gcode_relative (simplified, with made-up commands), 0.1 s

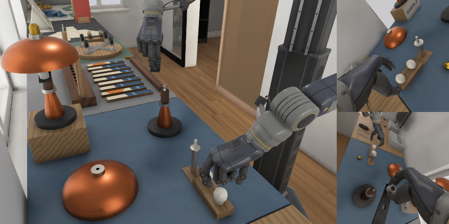R 431 -259 1041, 1 0 -100, 74 67 0, 16, tips 15 31 124, 24 61 125, 6 62 125, -10 43 56, -22 42 51. L 554 132 880, 0 0 -100, -74 68 0, 56, tips 15 -11 124, 23 -82 126, 6 -82 125, -10 -40 66, -21 -39 59. Base. Camera 977 381 1348, -59 -63 -51, -73 69 0

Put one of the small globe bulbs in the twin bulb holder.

T1 G91 G1 X-1.4 Y9.9 Z-2.6 A0.1 B0.2 C4.2 S1.3
T2 G91 G1 X-0.1 Y-0.2 Z-0.5 A0.0 B0.0 C0.0 S55.4
